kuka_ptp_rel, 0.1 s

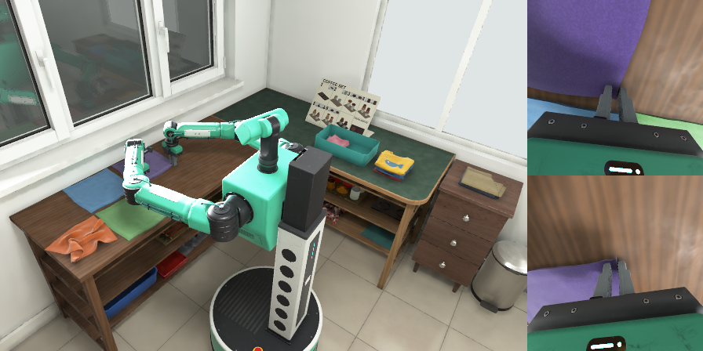R joints 80 24 -79 65 -103 90 -45, 745 -176 775, 4 0 -100, -99 9 -4, 11. L joints 86 7 -92 50 87 -84 -52, 762 41 775, 4 0 -100, -100 9 -4, 12. Torso joints 479. Base. Camera -528 1008 1963, 41 -69 -60, -84 -54 5

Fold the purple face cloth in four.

R: PTP_REL {A1 -0.05, A2 -0.04, A3 0.13, A4 -0.32, A5 0.08, A6 -0.26, A7 -0.29}
R: GRIP(7.3)
L: PTP_REL {A1 -0.12, A2 0.14, A3 0.27, A4 -0.26, A5 0.24, A6 0.13, A7 -0.39}
L: GRIP(7.9)
